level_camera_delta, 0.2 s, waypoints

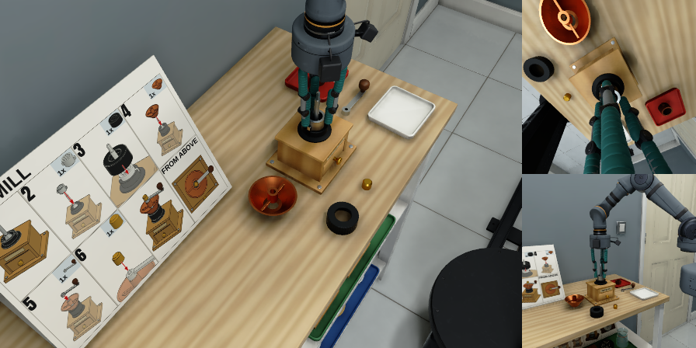R 97 734 700, 1 100 0, -92 1 38, 34. Camera 864, -1 80 61, 100 1 0

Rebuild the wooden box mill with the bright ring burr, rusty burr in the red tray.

R500504500500500500491
